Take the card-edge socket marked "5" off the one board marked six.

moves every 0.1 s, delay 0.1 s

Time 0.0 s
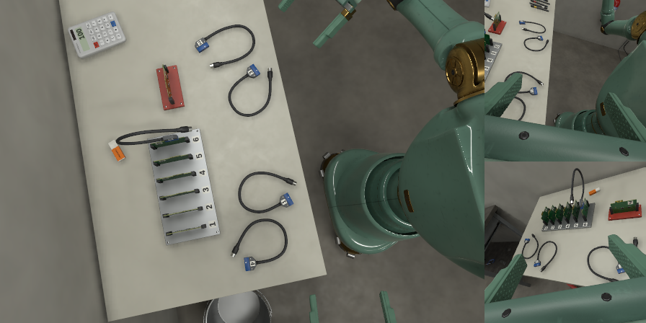C582 R527674342436549441446526580110e600709384 L544664212499547588599488508110e594683138

hold
R497497500502498499500
R490492500506496498494
R482489499510493497500
R475487497513490497495 L501499500
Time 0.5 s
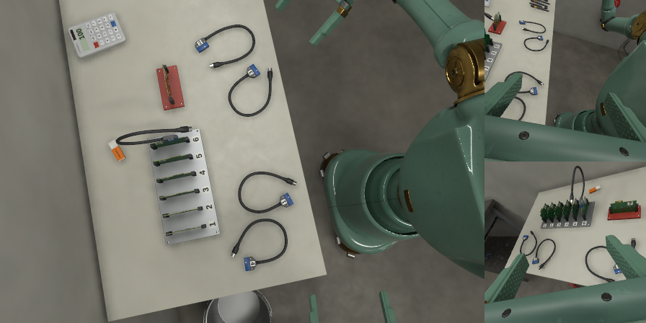C582 R524672342439553441443523579104e598704386 L544664213499547588599488508110e594683138

R470489496514488499500
R465493496513486502493
R461501495510486506500
R459509494507486510492
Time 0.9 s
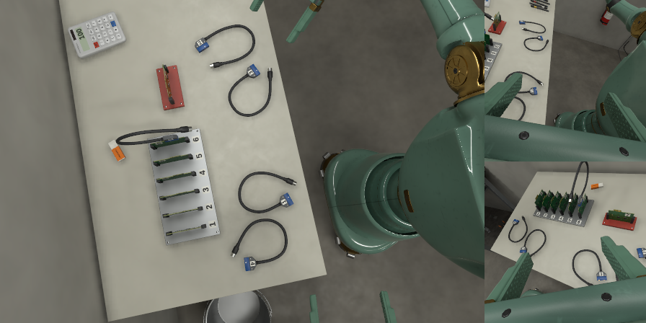C582 R511669340451565442429509570092e592681393 L544663212499547588599488508110e594683138

R460517493503488514500
R463523492500490517491e497464497
R468529489496493517500
R474534488493495517489
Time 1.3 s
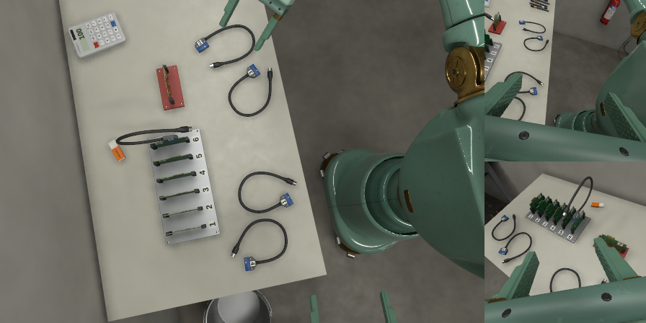C582 R497675337451560437419494558075e592658393 L544663212499547588599488508110e594683138

R482538488491499518500
R491540488490503517491
R498539489490508514500
R503538490490513511492e513534504
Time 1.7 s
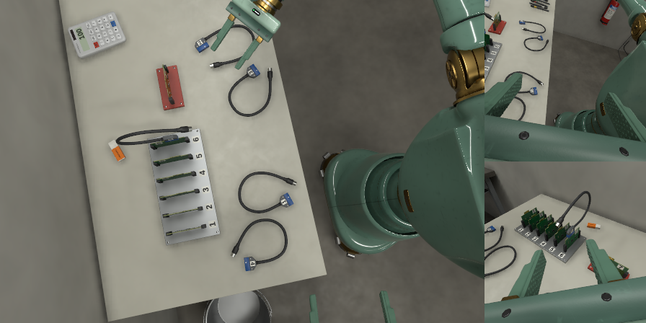C582 R489692331439537430421481558055e590665393 L544663213499547588599488508110e594683138

R505536490491515508500
R504534489492517505494
R501528486492516503500
R497522485494514500500
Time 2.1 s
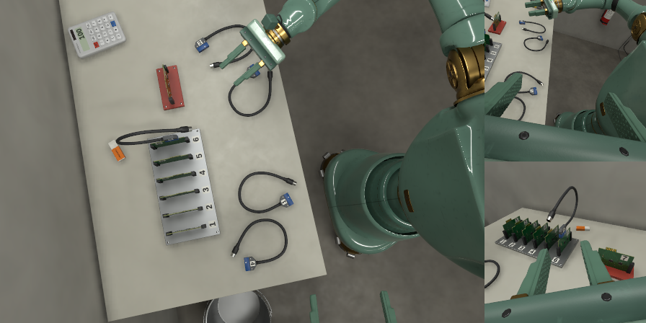C582 R490705328424523440436481574041e594677394 L544663213499547588599488508110e594683138

R494520484495513498500e487518493 L500500500
R488519481496515496500e481528487
R483522474497516493500e474539479
R477519468498515490500
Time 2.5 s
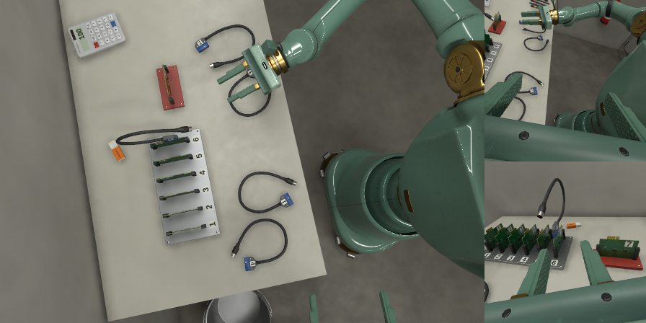C582 R486715320412521458455490589041e589687391 L544664213499547588599488508110e594683138

R473517464498515488500
R472512464499513487500
R472508465500511487500
R478504472500508489500
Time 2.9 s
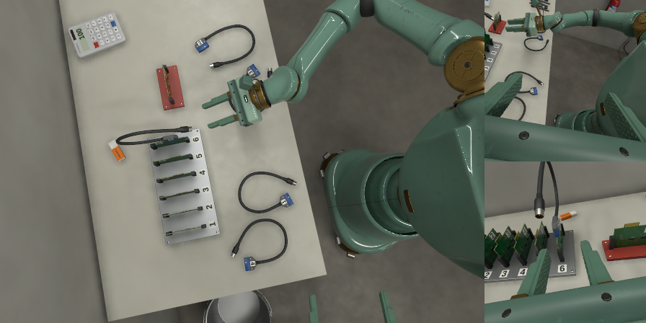C582 R476721308409533474471497596041e573701377 L544664213499547588599488508110e594683138

R485502480500506492500
R492501490
hold
hold
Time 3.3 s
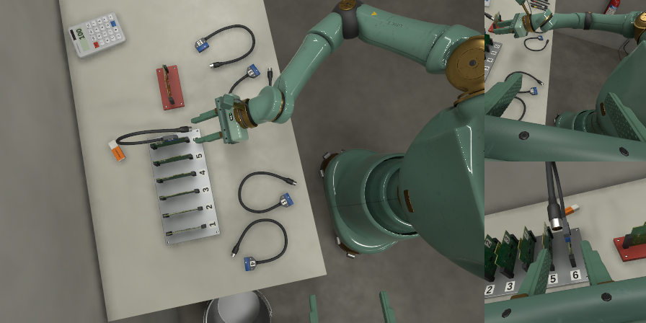C582 R468723299412544482479500598041e563705364 L544664212499547588599488508110e594683138

hold
hold
R493503499500500500497
R486507498499500500492
R478511496499500501500
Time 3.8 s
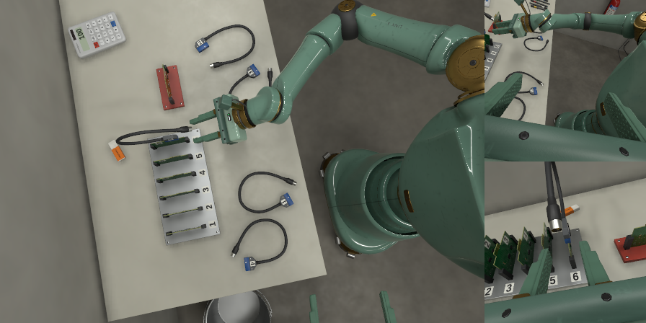C582 R466724299412544482479500598033e562706364 L544664213499547588599488508110e594683138

R474514495500500501497
R475513496500500501500
R478511496500500501497
R481509496
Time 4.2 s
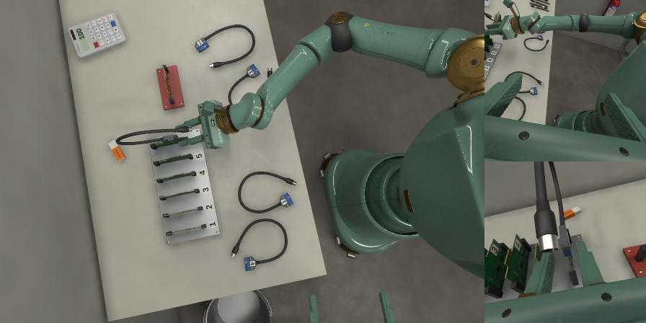C582 R457728297412543481480500598030e558707357 L544664213499547588599488508110e594683138

R482509496500500500497
R484507497
R487506498
R493503499
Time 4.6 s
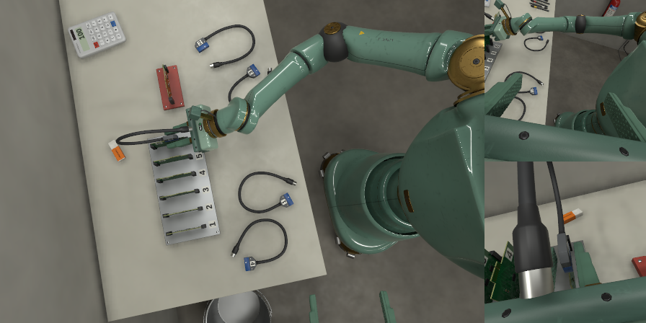C582 R448733296411543481480500598024e554707351 L544664213499547588599488508110e594683138

R498501500
hold
R501499500499500500476
hold
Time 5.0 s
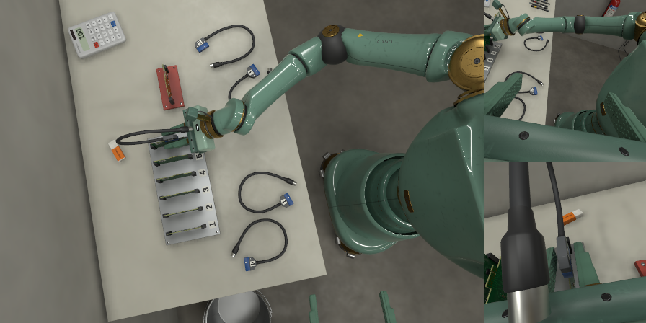C582 R447733295411543481480500598022e553707349 L544664213499547588599488508110e594683138

hold
hold
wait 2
R501498500501500496500
R502496500502500494500
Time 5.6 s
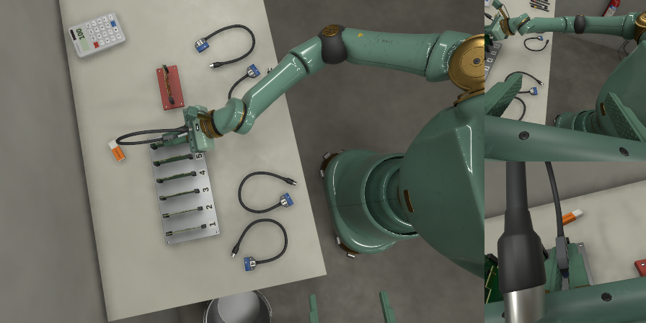C582 R447733296411543481480501598010e553707349 L544664213499547588599488508110e594683138

R502494501500500502500
R502493500498500511500
R502494500499500504500
R502496500501500493500
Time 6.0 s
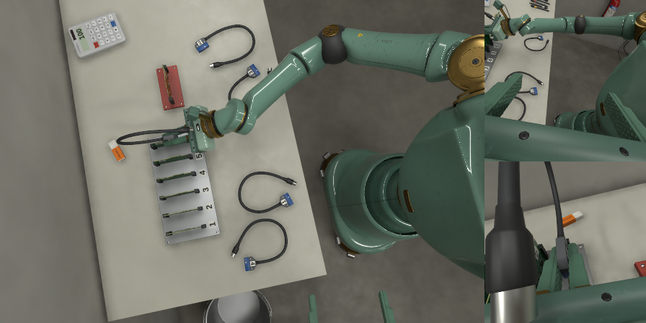C582 R447733296410539481480500598010e554708349 L544664213499547588599488508110e594683138

R502495500500500498500
R502493500498500509500
R502494501499500503500
R502496501502500493500
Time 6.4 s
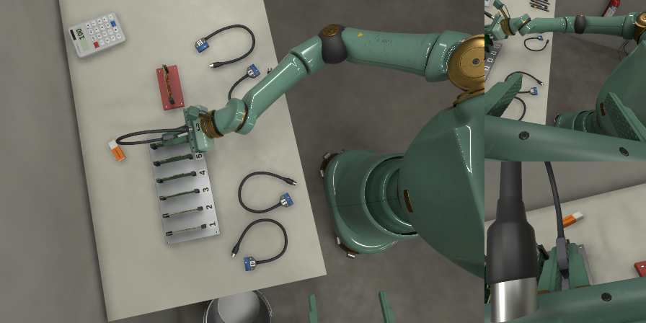C582 R447732296410539481480501598010e554707349 L544664213499547588599488508110e594683138

R502495500501500499500
R502494500498500509500
R502494501499500503500
R502496501501500492500
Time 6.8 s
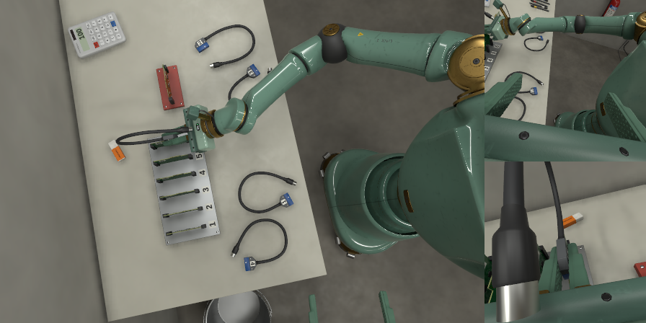C582 R447732296410539481480501598010e554707350 L544664213499547588599488508110e594683138

R502496501501500498500
R502494500498500509500
R502495501499500504500
R502497501501500493500
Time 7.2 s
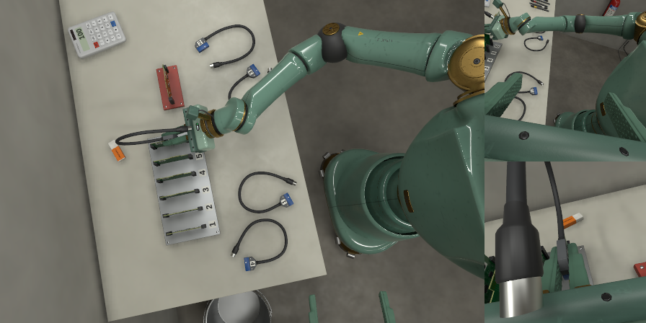C582 R447731296410539481480501598010e553706350 L544664213499547588599488508110e594683138

R502496501501500498500
R503494501499500509500
R502495501499500503500
R502497501501500492500
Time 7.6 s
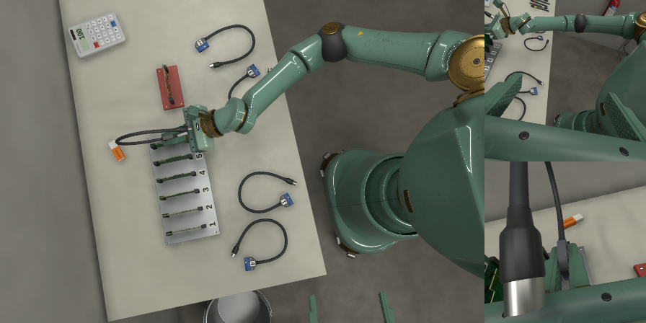C582 R447731296410539481479500598010e553706350 L544664212499547588599488508110e594683138

R502496501501500498500
R503495501499501509500
R502495501499501503500
R502497501501500492500
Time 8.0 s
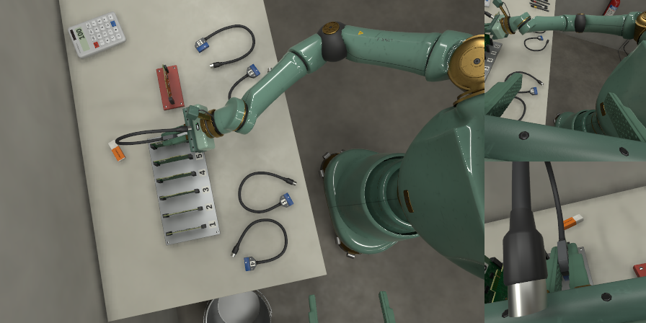C582 R447731296410539481480500598010e553706350 L544664212499547588599488508110e594683138

R502497501500500498500
R503495501499500509500
R502496501500500504500
R502497501502500492500
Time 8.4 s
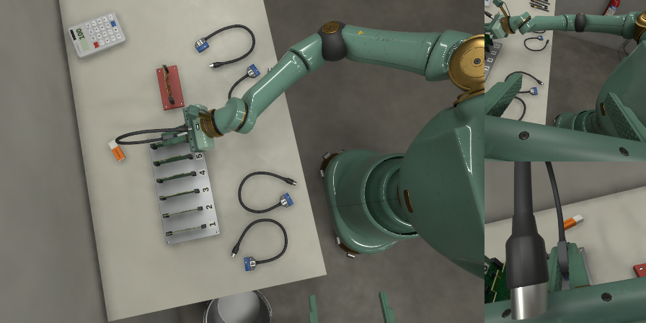C582 R447730296410539481480500598010e553705350 L544664212499547588599488508110e594683138

R502497501500500498500
R502495501498500509500
R502495501499500507500
R500497500501500498500
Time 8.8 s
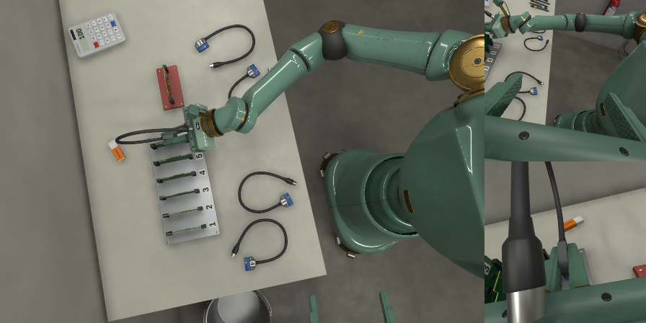C582 R447729296410538481480501598010e553705351 L544664213499547588599488508110e594683138

R500499500501500495500
hold
hold
hold
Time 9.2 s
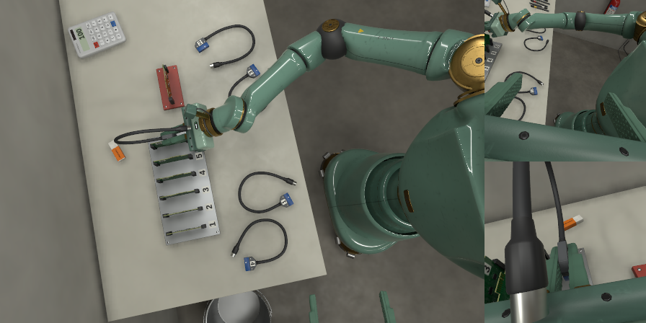C582 R447729296411543481480501598010e552703351 L544664213499547588599488508110e594683138

hold
hold
hold
hold
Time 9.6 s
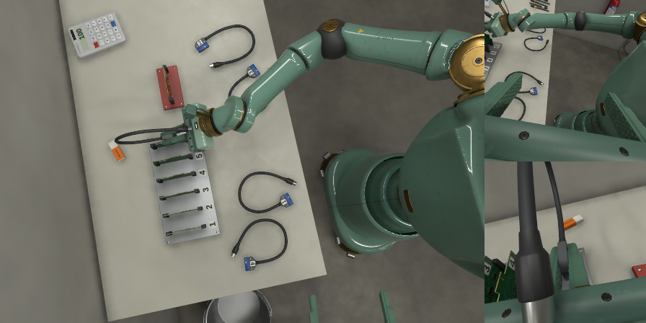C582 R447729296411543481480501598010e552704351 L544664213499547588599488508110e594683138

R500491500
R502482501501499500500
R509476504504496500500
R516477507508492500500
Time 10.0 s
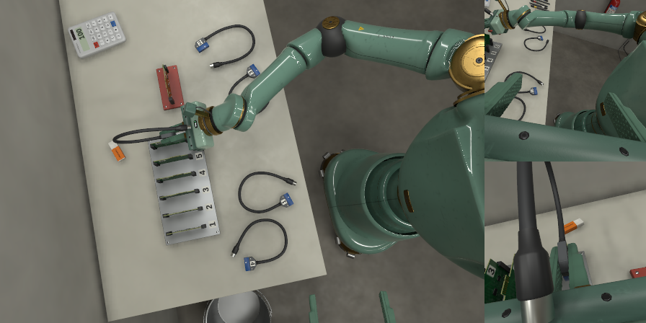C582 R447725296412543481479499598010e552702351 L544664212499547588599488508110e594683138

R521484509511488500500
R524490510512486500500
R526496511513486499500
R527498511513486499500
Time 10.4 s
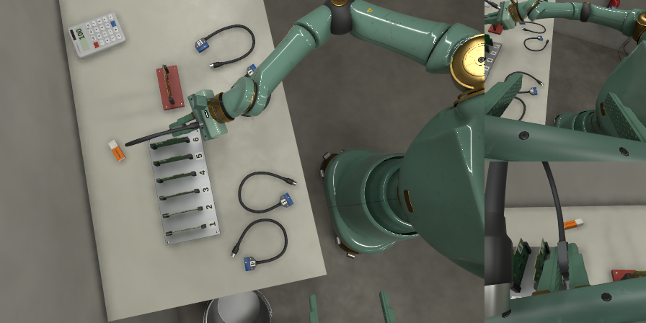C582 R456719300415546474463484592010e555695362 L544664213499547588599488508110e594683138

R526499511513486499500
R526500511513486499500
R526500511513486499500
R527500511513486500500
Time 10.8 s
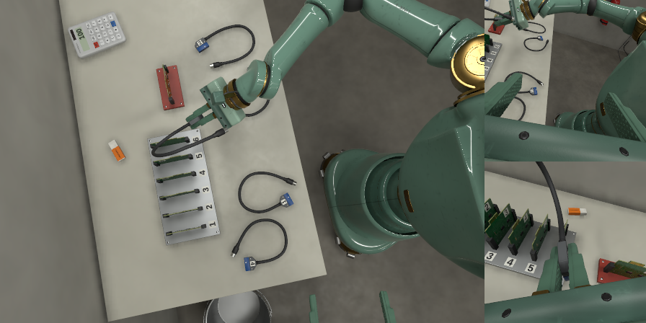C582 R466719304421552468448470580010e560688372 L544664213499547588599488508110e594683138

R526501511513486500500
R525503510513486499500
R522506509513486499500
R519509507513486499500e508486509
